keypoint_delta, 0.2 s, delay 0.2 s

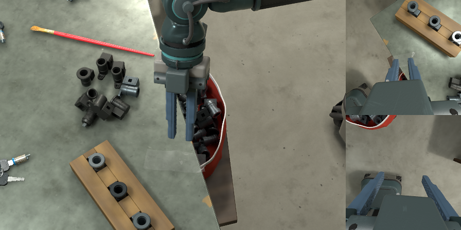R 99 835 911, 0 100 0, -35 0 94, 80. L -26 816 500, -5 92 -39, -97 4 23, 18. Camera 1671, -4 84 55, 100 5 0

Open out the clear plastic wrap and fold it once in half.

R500500500500500500500500500 L485498507499493484501497493
